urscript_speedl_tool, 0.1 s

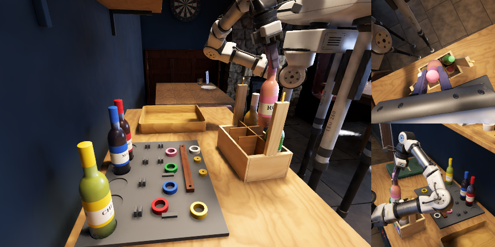R 286 60 634, 37 93 -2, -8 1 -100, 25. Base. Camera 427, 1 40 92, 100 -2 0

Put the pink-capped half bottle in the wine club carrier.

speedl(in_tool([0.007, -0.009, 0.004, 0.00, 0.00, 0.00]), a=5)
rq_move(255)
set_base([0.000, 0.000, 0.00])
